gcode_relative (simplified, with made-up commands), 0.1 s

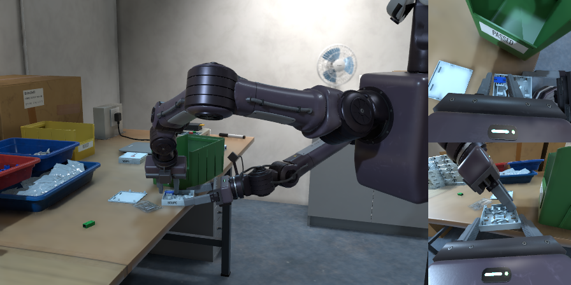R 477 388 14, 49 84 -22, 86 -51 0, 85. L 535 428 25, 48 -27 -84, -50 -87 0, 34. Camera -578 909 428, 85 -48 -21, -49 -87 1

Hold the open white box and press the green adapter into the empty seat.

T1 G91 G1 X0.0 Y0.0 Z0.0 A0.0 B0.0 C0.0 S79.3
T2 G91 G1 X0.1 Y0.1 Z4.0 A0.0 B0.0 C0.0 S41.6
